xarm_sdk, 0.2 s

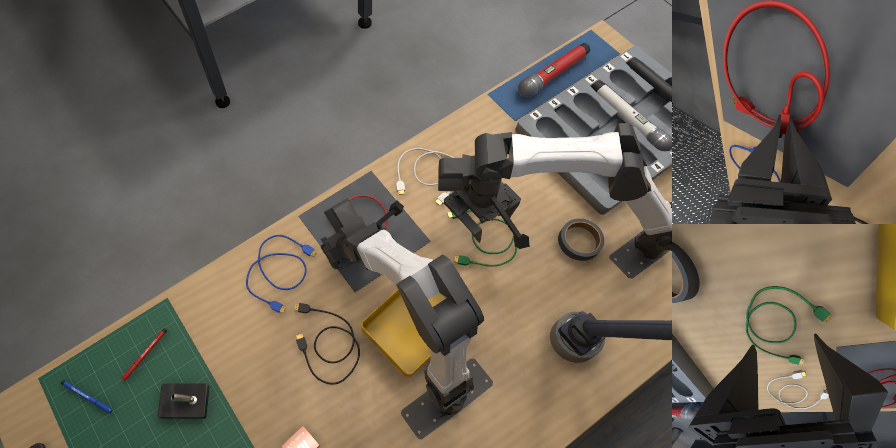R 278 15 904, -4 -9 -100, -1 100 -8, 75. L 464 251 824, 44 2 -90, -90 3 -44, 9. Camera 8 553 2045, 38 -21 -90, -56 -82 -4
right.set_servo_cartesian([277.6, 14.7, 904.4, -175.1, -2.3, -179.9])
right.set_gripper_position(850)
left.set_servo_cartesian([464.3, 251.5, 824.0, -153.8, 2.0, -91.0])
left.set_gripper_position(102)

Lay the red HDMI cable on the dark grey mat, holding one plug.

right.set_servo_cartesian([277.5, 14.8, 904.4, -175.1, -2.3, -179.8])
left.set_servo_cartesian([465.2, 251.1, 824.3, -153.6, 1.9, -91.0])
left.set_gripper_position(0)
